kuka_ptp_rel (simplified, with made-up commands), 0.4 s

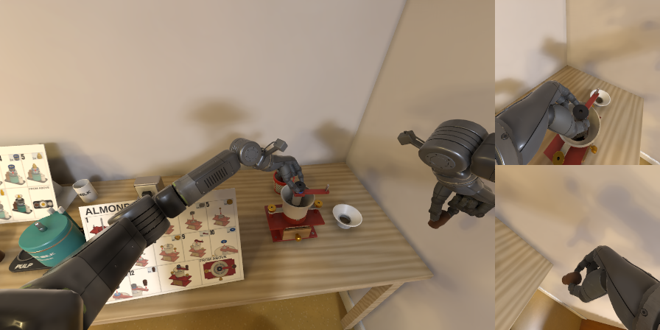R joints 110 49 -112 99 70 -103 109, 482 -354 299, -14 -6 -99, 41 -91 0, 13, tips 15 27 124, 15 65 125, 6 45 63, -10 43 56, -22 41 51. L joints 58 19 -51 74 71 -55 31, 579 -25 228, -21 -60 -77, -95 32 0, 20, tips 19 -23 125, 14 -72 125, 6 -45 63, -10 -43 56, -22 -42 51. Torso joints 350. Base. Camera 81 20 693, 75 19 -63, 24 -97 0

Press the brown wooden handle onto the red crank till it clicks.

R: PTP_REL {A1 -3.49, A2 -6.44, A3 3.32, A4 -1.56, A5 -6.87, A6 16.86, A7 -23.22}
R: GRIP(0.0)
L: PTP_REL {A1 2.57, A2 4.90, A3 2.13, A4 4.93, A5 2.38, A6 -5.36, A7 1.50}
L: GRIP(28.3)
L: SET_thumb({thumb_x -3.2, thumb_y 4.5, thumb_z -1.0})
L: SET_index({index_x 0.9, index_y -4.1, index_z 0.1})
L: SET_middle({middle_x 0.0, middle_y -0.1, middle_z 6.6})
L: SET_ring({ring_x 0.2, ring_y 1.7, ring_z 7.6})
L: SET_little({little_x 0.6, little_y 1.8, little_z 5.9})
